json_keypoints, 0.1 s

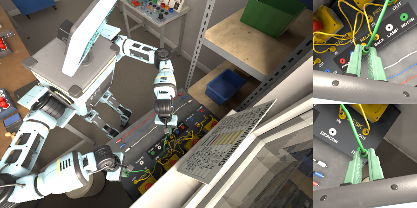R 468 -331 199, 27 -8 -96, 39 -90 19, 12. L 577 -44 203, 26 -15 -95, -94 -28 -21, 12. Base. Camera 645 -311 983, -23 44 -87, 90 44 -1
{"right": {"points": [435.6, -322.0, 314.5, 461.9, -316.8, 196.4, 474.6, -346.0, 202.4]}, "left": {"points": [546.2, -25.3, 317.3, 562.2, -48.1, 199.4, 592.6, -39.0, 206.2]}, "base": [0.0, 0.0, 0.000]}

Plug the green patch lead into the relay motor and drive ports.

{"right": {"points": [427.6, -348.9, 291.5, 470.0, -342.3, 179.0, 476.4, -361.3, 182.1]}, "left": {"points": [538.0, -65.3, 315.2, 563.0, -101.2, 203.0, 581.2, -93.6, 206.4]}, "base": [0.1, 0.0, 0.000]}
